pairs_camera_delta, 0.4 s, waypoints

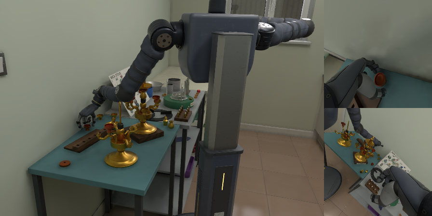R 322 -284 1528, -3 94 33, -100 -5 6, 25, tips 15 19 124, 15 74 125, 6 44 74, -10 40 66, -21 40 59. L -435 102 1572, -3 94 33, 84 -15 52, 53, tips 15 -13 125, 24 -81 125, 7 -81 125, -10 -40 66, -21 -39 59. Base. Camera 656, 3 -94 -33

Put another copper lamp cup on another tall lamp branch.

R: position x=+0 y=+0 z=+0 grip=-1 thumb thumb_x=+0 thumb_y=+0 thumb_z=+0 index index_x=+0 index_y=+0 index_z=+0 middle middle_x=+0 middle_y=+0 middle_z=-1 ring ring_x=+0 ring_y=+0 ring_z=+0 little little_x=+0 little_y=+0 little_z=+0 | L: position x=+0 y=+0 z=+0 rotation rx=+0.1 ry=+0.0 rz=+0.0 grip=-10 thumb thumb_x=+0 thumb_y=-5 thumb_z=+0 index index_x=+0 index_y=+5 index_z=+0 middle middle_x=+0 middle_y=+5 middle_z=+0 ring ring_x=+0 ring_y=+0 ring_z=+0 little little_x=+0 little_y=+0 little_z=-1
